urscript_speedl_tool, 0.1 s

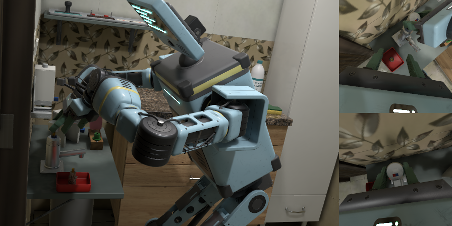R -331 519 1333, -59 79 -16, -27 0 96, 41. L -242 473 1229, -44 85 30, 56 0 83, 60. Base. Camera 1441, 4 30 95, 99 -14 0

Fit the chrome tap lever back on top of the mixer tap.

speedl(in_tool([0.000, 0.000, 0.000, 0.00, 0.00, 0.00]), a=5) # right
rq_move(183) # right
speedl(in_tool([-0.007, -0.056, -0.032, 0.67, 0.23, -0.92]), a=5) # left
rq_move(115) # left
set_base([0.000, 0.000, 0.00])
